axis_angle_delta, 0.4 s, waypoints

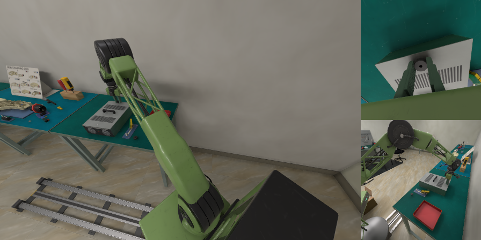R 1033 3 92, 0 1 -100, -77 -63 -1, 26. Camera 5 142 693, 57 -47 -67, -63 -78 0

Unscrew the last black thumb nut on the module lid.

position: 0.0 -0.2 0.0; rotation: -0.01 -0.01 1.00 26.6; gripper: 4.1
